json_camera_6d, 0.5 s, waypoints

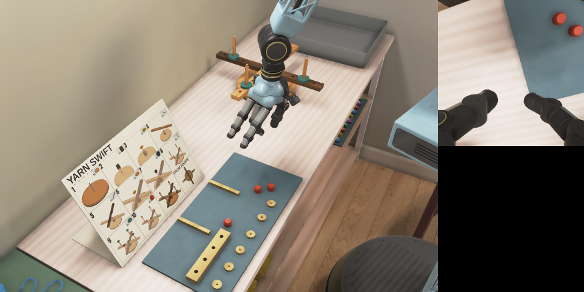R 148 -63 1397, 1 75 66, -77 43 -48, 33, tips 0 -29 176, 30 125 157, 0 27 178, -30 122 159. Base. Camera 1006, -1 -76 -65
{"arm": {"position": [0.148, -0.063, 1.397], "rotation": [0.643, 0.500, -0.580, -0.766, 0.426, -0.481], "gripper": 0.033, "thumb": [0.000, -0.029, 0.176], "index": [0.030, 0.125, 0.157], "middle": [0.000, 0.027, 0.178], "ring": [-0.030, 0.122, 0.159]}, "base": [0.000, 0.000, 0.000]}

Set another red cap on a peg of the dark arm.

{"arm": {"position": [0.115, 0.072, 1.320], "rotation": [0.756, 0.424, -0.499, -0.654, 0.500, -0.567], "gripper": 0.033, "thumb": [0.000, -0.029, 0.176], "index": [0.030, 0.125, 0.156], "middle": [0.000, 0.027, 0.178], "ring": [-0.030, 0.126, 0.156]}, "base": [0.000, 0.000, 0.000]}
